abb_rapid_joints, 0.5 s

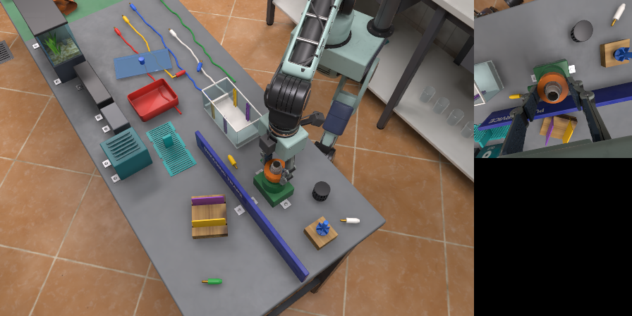R joints -16 35 -5 74 3 71 32, 594 131 122, 1 -1 -100, 35 94 0, 57. Torso joints 293. Base. Camera 1028 313 963, -41 -29 -86, -56 83 -1
MoveAbsJ [-16.4,35.3,-5.1,73.6,2.8,71.0,31.6], vmax, fine, tool0;
g_MoveTo 56.9;
Set_torso [293.2];
Set_base [0.0,0.0,0.0];

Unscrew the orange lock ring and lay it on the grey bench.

MoveAbsJ [-8.3,36.0,7.7,72.6,-4.6,72.0,-24.6], vmax, fine, tool0;
g_MoveTo 45.7;
